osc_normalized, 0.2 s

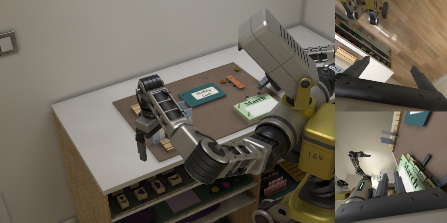R 319 -305 96, 14 97 -18, 33 -22 -92, 17. L 323 360 245, 0 0 -100, 0 100 0, 110. Base. Camera -407 1191 1172, 51 -63 -59, -80 -60 -5

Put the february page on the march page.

[0.087, 0.205, 0.018, -0.059, -0.212, -0.001, 0.69, 0.000, 0.000, 0.000, 0.000, 0.000, 0.000, -1.00, 0.000, 0.000, 0.000]
